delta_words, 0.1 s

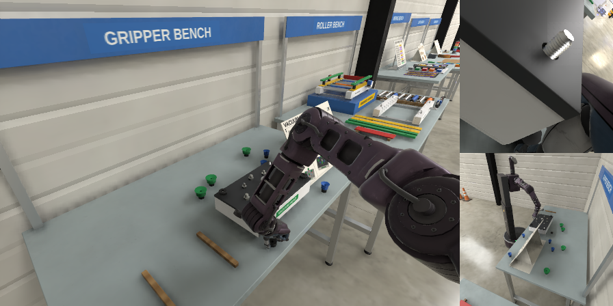R 121 620 551, 0 100 0, 75 0 66, 16, tips 13 19 104, 13 57 106, 5 37 62, -9 34 55, -18 33 50. Base. Camera 635, -1 47 88, 100 3 0

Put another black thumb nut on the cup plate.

R up 3 tipaway 0 close 15t501512498i502489497m500500497r500500497l500500499 B500500500
